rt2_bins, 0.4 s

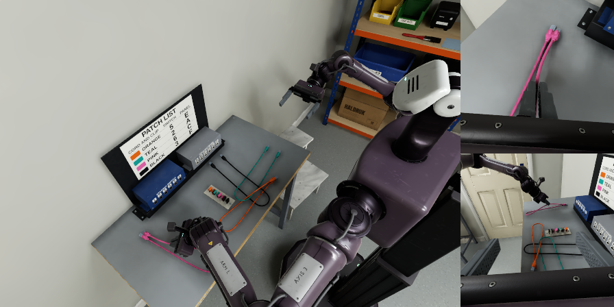R 454 -106 297, -8 96 -28, 100 8 1, 110. L 474 529 57, 54 40 -74, 60 -80 0, 4. Base. Camera 42 587 965, 50 -41 -76, -69 -72 -6

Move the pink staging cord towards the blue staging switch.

0 128 128 128 128 128 128 0 122 152 135 127 128 138 255 128 128 128
